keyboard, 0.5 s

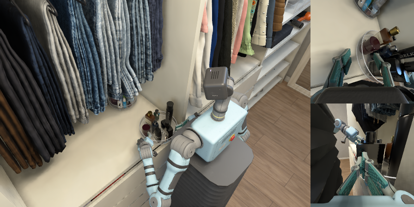R 169 1304 976, -89 -3 -45, -45 -1 89, 0. L -36 1303 896, -6 58 81, 67 -58 46, 63. Camera 1377, 2 74 67, 100 -2 0

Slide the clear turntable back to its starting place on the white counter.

L> d10 f21 w9 q6 j1
